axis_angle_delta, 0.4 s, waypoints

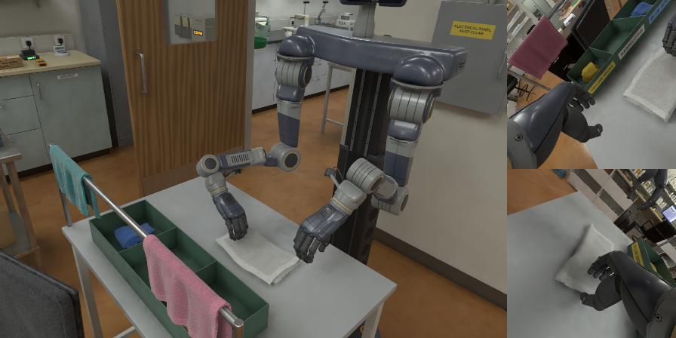R 393 -142 23, 0 8 -100, 2 100 8, 41, tips 15 19 124, 21 75 125, 4 75 125, -13 75 122, -27 78 109. L 418 186 163, 0 0 -100, -94 34 0, 43, tips 15 -18 124, 21 -76 125, 4 -76 125, -13 -76 122, -27 -78 109. Base. Camera 1069 623 794, -62 -63 -46, -73 68 4

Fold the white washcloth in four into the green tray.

right position: 0.0 0.1 -0.4; rotation: -0.43 -0.80 -0.42 0.1; gripper: 4.1; thumb: 0.0 0.0 0.0; index: 0.0 0.0 0.0; middle: 0.0 0.0 0.0; ring: 0.0 0.0 0.0; little: 0.0 0.0 0.0
left position: 0.0 0.0 0.0; gripper: 4.3; thumb: 0.0 0.0 0.0; middle: 0.0 0.0 0.0; ring: 0.0 0.0 0.0; little: 0.0 0.0 0.0
base: 0.0 0.0 0.0
